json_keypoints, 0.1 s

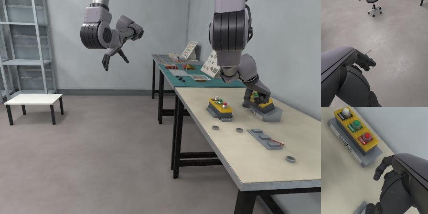R 235 -380 902, 1 -4 -100, 76 -65 3, 29, tips 15 16 109, 24 77 110, 5 43 74, -11 40 66, -27 37 59. L 251 345 1023, 40 -8 -92, 49 -82 28, 96, tips 15 12 123, 26 -105 124, 5 -106 125, -16 -106 122, -40 -102 103. Base. Camera -763 -347 1211, 87 36 -34, 40 -92 4
{"right": {"points": [234.0, -375.3, 1021.8, 215.9, -363.4, 901.2, 253.4, -395.6, 902.5], "thumb": [15.4, 15.8, 108.6], "index": [23.7, 77.1, 109.6], "middle": [5.0, 43.5, 74.3], "ring": [-11.3, 39.9, 65.8], "little": [-27.0, 37.5, 59.5]}, "left": {"points": [203.3, 354.1, 1133.2, 279.2, 296.9, 1039.7, 222.3, 392.5, 1007.0], "thumb": [15.0, 12.0, 123.1], "index": [25.9, -105.4, 124.4], "middle": [5.0, -106.2, 125.3], "ring": [-16.1, -106.4, 121.7], "little": [-39.7, -102.0, 103.2]}, "base": [0.0, 0.0, 0.000]}

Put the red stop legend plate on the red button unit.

{"right": {"points": [221.6, -393.0, 1016.1, 204.7, -377.1, 895.7, 231.2, -419.0, 896.7], "thumb": [15.4, 15.7, 108.6], "index": [23.3, 77.1, 109.6], "middle": [5.0, 43.6, 73.8], "ring": [-11.5, 39.9, 65.4], "little": [-27.3, 37.4, 58.9]}, "left": {"points": [203.4, 354.2, 1133.3, 279.2, 297.0, 1039.8, 222.3, 392.6, 1007.1]}}
